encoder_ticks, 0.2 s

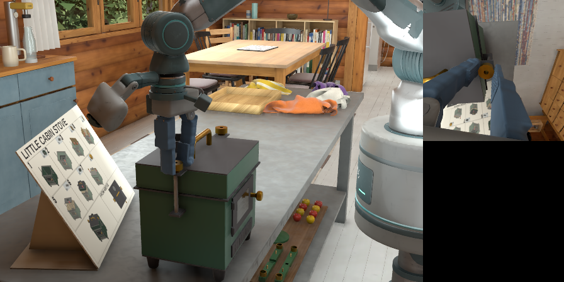R joints -31 48 72 0 60 69, 610 351 255, 0 0 -100, 62 79 0, 28. Torso joints 241. Base. Camera 479 1291 590, 5 -96 -29, -100 -5 0
1693,2591,2864,2050,2732,2837,28,241,0,0,2048

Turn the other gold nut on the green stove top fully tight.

1694,2591,2863,2050,2733,2910,0,241,0,0,2048
